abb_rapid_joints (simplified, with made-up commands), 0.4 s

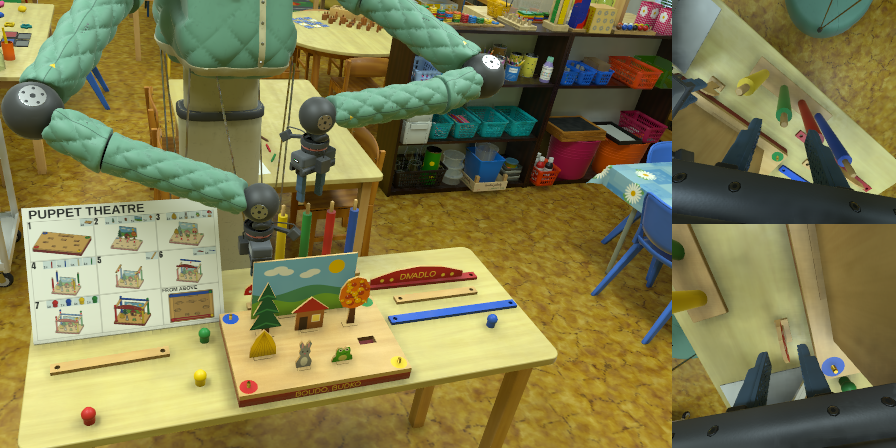R joints 60 34 -97 101 -121 73 -12, 653 -68 103, 0 0 -100, 100 -8 0, 32. L joints 64 42 -92 125 62 -85 109, 548 89 261, 0 0 -100, -42 91 0, 51. Torso joints 911. Camera 1790 -391 1006, -77 35 -53, 35 93 11
T_ROB_R: MoveAbsJ [59.8,33.6,-96.5,100.6,-120.5,72.8,-12.3], v10, fine, tool0;
T_ROB_R: g_MoveTo 31.6;
T_ROB_L: MoveAbsJ [64.2,42.2,-92.3,124.8,62.3,-85.0,108.9], v10, fine, tool0;
T_ROB_L: g_MoveTo 50.5;
Set_torso [910.7];

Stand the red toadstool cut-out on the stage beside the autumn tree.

T_ROB_R: MoveAbsJ [58.3,32.0,-98.3,96.9,-122.2,70.1,-12.7], v150, fine, tool0;
T_ROB_L: MoveAbsJ [64.1,42.2,-92.3,124.7,62.2,-84.9,108.9], v10, fine, tool0;
